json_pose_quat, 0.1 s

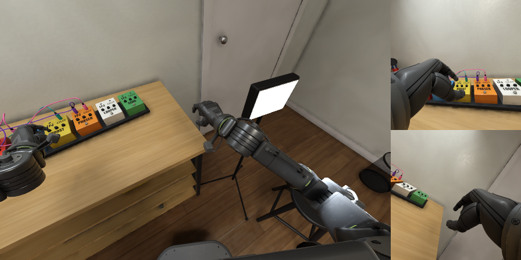R 504 -55 193, 54 36 -76, 73 23 64, 15, tips 13 20 104, 13 59 105, 5 36 62, -8 34 55, -18 33 50. L 487 406 191, 73 0 -69, -44 -77 -46, 15, tips 13 -20 105, 13 -59 105, 6 -37 62, -8 -34 55, -18 -33 50. Base. Head -6 49. Camera 130 -10 558, 65 -7 -76, -11 -99 0
{"right": {"position": [0.504, -0.055, 0.193], "rotation": [0.131, 0.528, 0.774, 0.322], "gripper": 0.015, "thumb": [0.013, 0.020, 0.104], "index": [0.013, 0.059, 0.105], "middle": [0.005, 0.036, 0.062], "ring": [-0.008, 0.034, 0.055], "little": [-0.018, 0.033, 0.050]}, "left": {"position": [0.487, 0.406, 0.191], "rotation": [0.135, -0.864, 0.311, -0.373], "gripper": 0.015, "thumb": [0.013, -0.020, 0.105], "index": [0.013, -0.059, 0.105], "middle": [0.006, -0.037, 0.062], "ring": [-0.008, -0.034, 0.055], "little": [-0.018, -0.033, 0.050]}, "base": [0.000, 0.000, 0.000], "head": [-0.112, 0.855]}

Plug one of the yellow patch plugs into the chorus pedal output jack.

{"right": {"position": [0.504, -0.054, 0.193], "rotation": [0.131, 0.528, 0.775, 0.321], "ring": [-0.008, 0.033, 0.056]}, "left": {"position": [0.487, 0.406, 0.190], "rotation": [0.134, -0.864, 0.311, -0.373], "index": [0.012, -0.059, 0.105], "middle": [0.006, -0.037, 0.063], "ring": [-0.009, -0.034, 0.055]}, "base": [-0.001, 0.027, 0.022], "head": [-0.114, 0.854]}
